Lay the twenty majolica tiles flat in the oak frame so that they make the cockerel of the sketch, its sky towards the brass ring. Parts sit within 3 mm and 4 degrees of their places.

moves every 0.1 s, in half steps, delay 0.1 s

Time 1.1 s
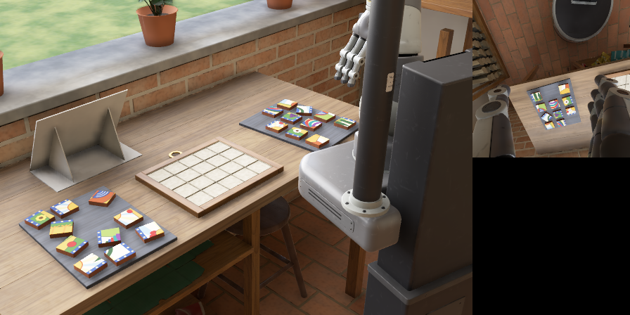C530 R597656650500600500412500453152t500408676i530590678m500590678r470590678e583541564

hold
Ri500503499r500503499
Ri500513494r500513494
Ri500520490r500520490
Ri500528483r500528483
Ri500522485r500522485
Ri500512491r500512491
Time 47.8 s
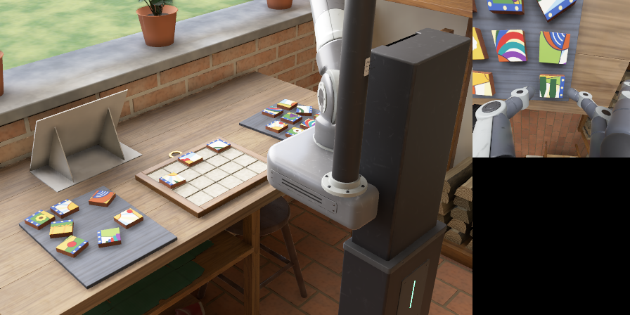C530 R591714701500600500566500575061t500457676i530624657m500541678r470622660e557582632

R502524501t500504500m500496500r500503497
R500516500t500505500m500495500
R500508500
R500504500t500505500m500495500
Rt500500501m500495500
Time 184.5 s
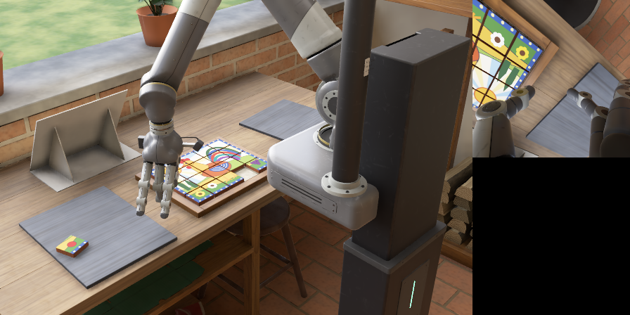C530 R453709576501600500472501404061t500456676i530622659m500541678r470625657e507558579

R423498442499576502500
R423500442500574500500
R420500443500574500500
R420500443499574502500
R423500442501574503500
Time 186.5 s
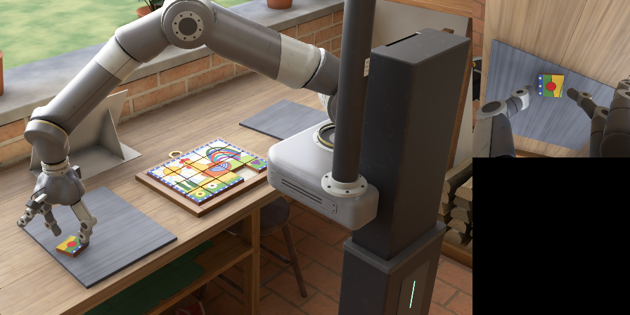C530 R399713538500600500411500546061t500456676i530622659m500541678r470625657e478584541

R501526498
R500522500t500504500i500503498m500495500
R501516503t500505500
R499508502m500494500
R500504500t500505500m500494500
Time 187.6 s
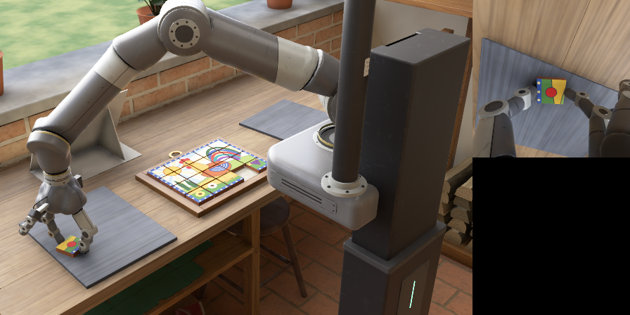C530 R399719537501600500411500546051t500461676i530621660m500535678r470621660e476588541

R504462506t500509498i500492506r500492506
R515456512500502500500i500492506r500492506
R535462527500504500500t500508499i500492505r500492505
R559476544500504500500i500492505r500492505
R581488560500506500500i500492505r500492505
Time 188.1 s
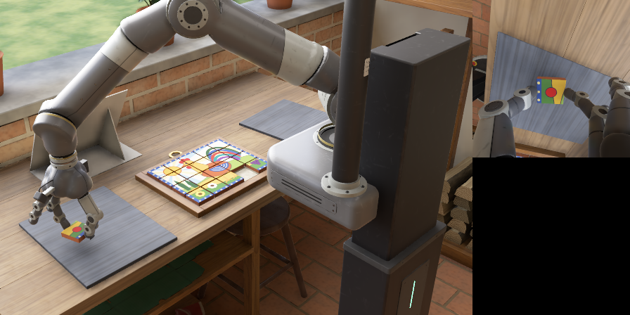C530 R405710542500600500412500548050t500461676i530609669m500534678r470609669e481579542

R595494569500508500500i500492505r500492505
R602498573501508498500i500492504r500492504
R602500573499508497500
R602500573499508497500
R601498575501508498500i500496501r500496501
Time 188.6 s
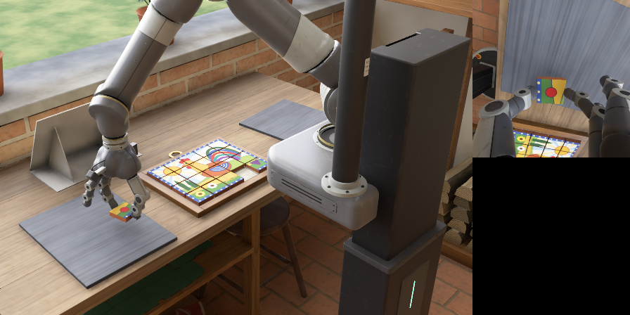C530 R432709561499600500416500554050t500461676i530598675m500534678r470598675e493564552

R601498575501510498500
R602500573501510498500
R602500573501508498500
R602500573500508500500
R603500576500508500500
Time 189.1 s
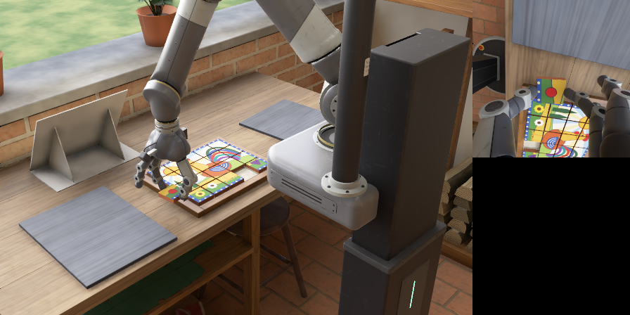C530 R463709583499600500421499561050t500461676i530594676m500534678r470594676e508553565

R603500576501508498500
R602500573501508498500
R600500572501508498500
R598504572499510497500
R593510568501508498500
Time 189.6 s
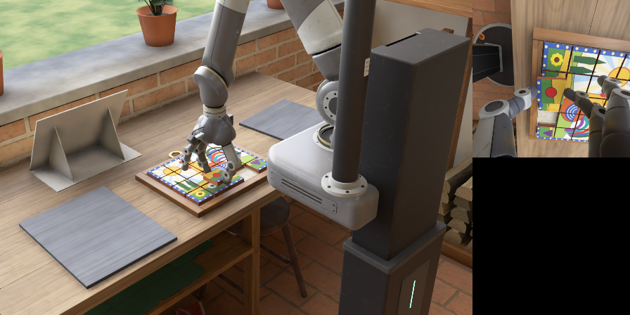C530 R489709601499600500425499567050t500461676i530594676m500534678r470594676e519549576

R581514560501506498500
R569514547501506498500
R549514536
R532512524500502500500
R519506513500502500500
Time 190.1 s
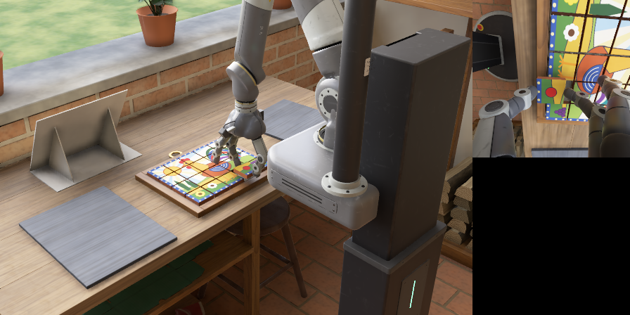C530 R508713615500600500429500570050t500461676i530594676m500534678r470594676e527550589

R509502505
hold
R500500500
hold
hold
hold
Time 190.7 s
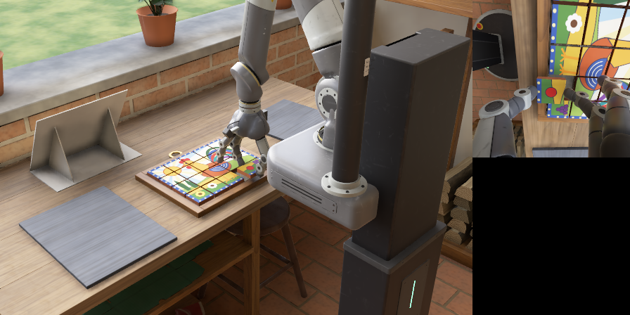C530 R510713616500600500429500571050t500461676i530594676m500534678r470594676e529551591

R500508500
R500516500
R499516502500502500500
R500512500t500506499m500491499
R500508500t500502500m500497500
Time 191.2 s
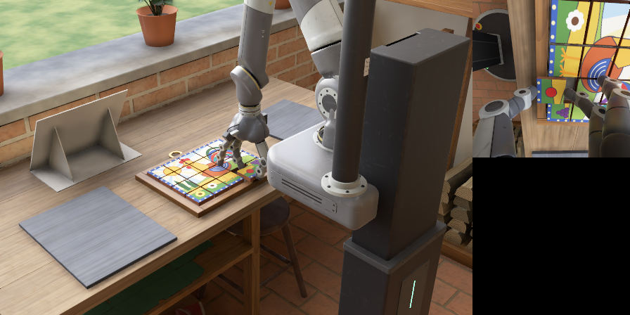C530 R509717616500600500430500571050t500461676i530594676m500535678r470594676e527553593

R500506500502500501500t500499500m500501500
R500500500509500510500t500498500m500502500
R500492500518500517500t500496500m500503500
R496492507513500513500t500497500i500502499m500504500r500502499
R487496513i500504499r500504498
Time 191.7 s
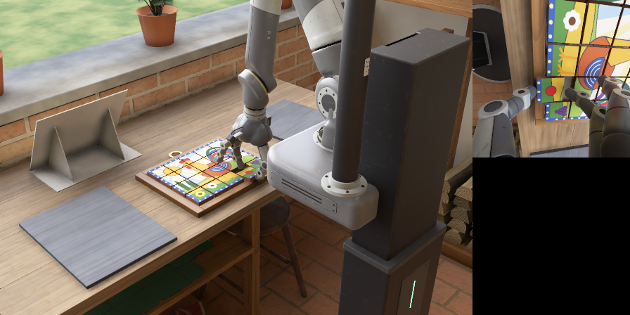C530 R509716616491599509431487571055t500459676i530594676m500537678r470594676e529551593

R480500521i500513494r500513494
R481500519500500500500i500513494r500512494
R487500514t500503500i500509495r500510495
hold
R499500502
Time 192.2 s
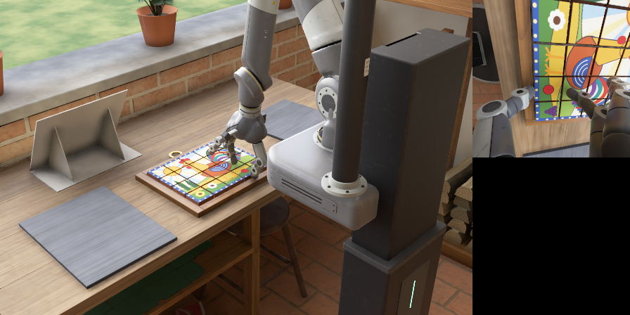C530 R505716621490599510431486571060t500456676i530608670m500540678r470608669e529552594

Ri500501499
hold
hold
R503490499t500502500
R503480497t500498500i500504498m500504500r500503498
R501484496497500497500t500488500i500509494m500513500r500509493
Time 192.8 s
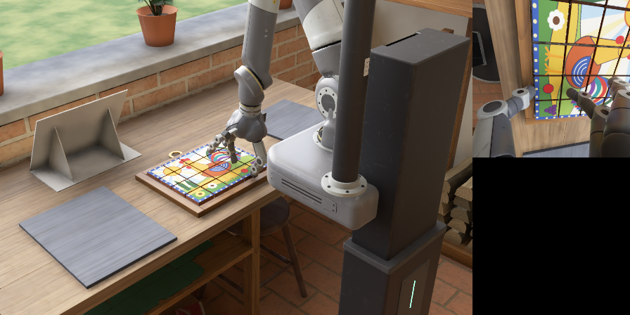C530 R505714621490599510431486571060t500457676i530610668m500540678r470609668e531550592

R496492501494500494500t500482500i500511492m500518500r500512491
R485488506491500490500i500510492r500511492
R478476507491500490500i500507494r500507494
R471456509492500491500i500505496r500504497
R468440512492500491500
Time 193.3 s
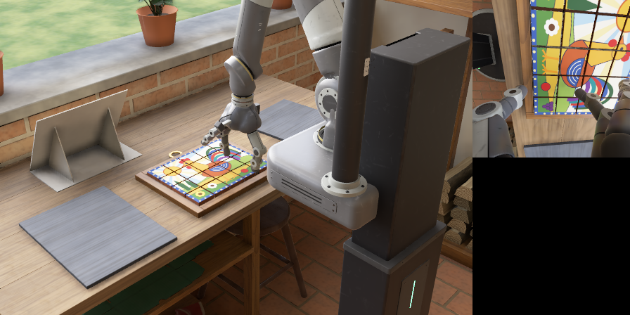C530 R502709621497600503430496571094t500441676i530622659m500558678r470623659e529550589

R466426512r500504496
R468418512r500502498
R473418510498500499500
R478424507r500503497
R483440507
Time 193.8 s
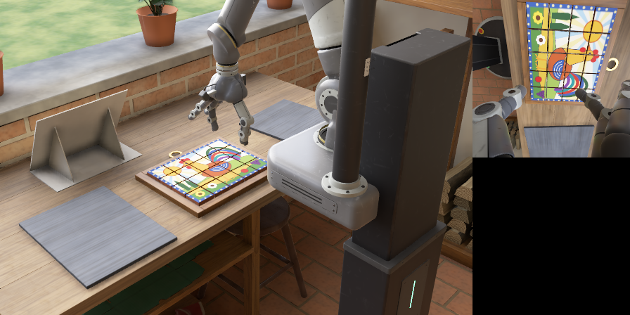C530 R494688624500600500430500571095t500440676i530625657m500558678r470622659e534543577

R488458504
R492476504
R497490501
R498496499
hold
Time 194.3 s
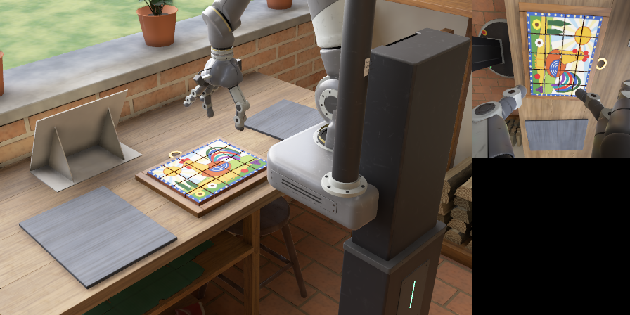C530 R492679625500600500430500571095t500440676i530625657m500558678r470622659e538540573

hold
hold
hold
hold
hold
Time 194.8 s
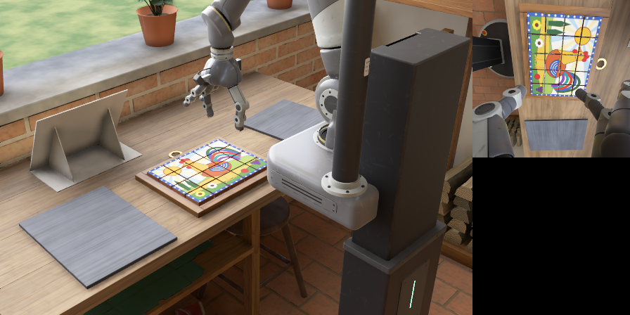C530 R492679625500600500430500571095t500440676i530625657m500558678r470622659e538540573

hold
hold
hold
hold
hold
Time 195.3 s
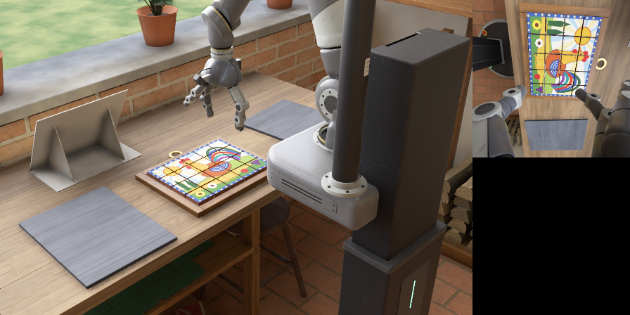C530 R492679625500600500430500571095t500440676i530625657m500558678r470622659e538540573

done
